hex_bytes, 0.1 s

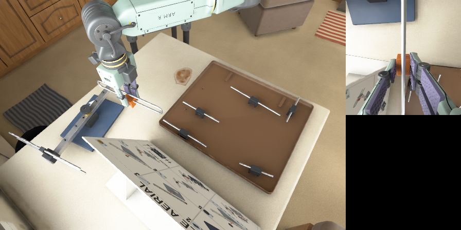R -154 508 390, 0 100 0, 49 0 87, 23. Base. Camera 671, -4 84 54, 100 4 0

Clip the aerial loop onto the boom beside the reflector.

8C07107CB7F58007E8E71800800800
